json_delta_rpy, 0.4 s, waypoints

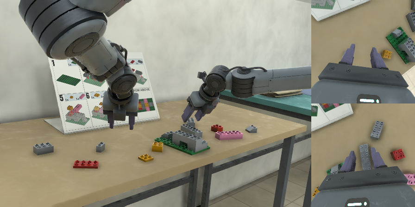R 540 -199 63, 61 -14 -78, -22 -98 0, 47. L 535 112 85, 49 -40 -78, -64 -77 0, 48. Base. Camera -228 649 367, 73 -64 -23, -65 -76 6

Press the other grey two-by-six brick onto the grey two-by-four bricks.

{"right": {"position": {"x": 0.1, "y": -0.3, "z": 0.0}}, "left": {"position": {"x": 28.5, "y": 54.9, "z": -21.1}, "rotation": {"roll": -0.1, "pitch": 0.4, "yaw": -13.5}}}
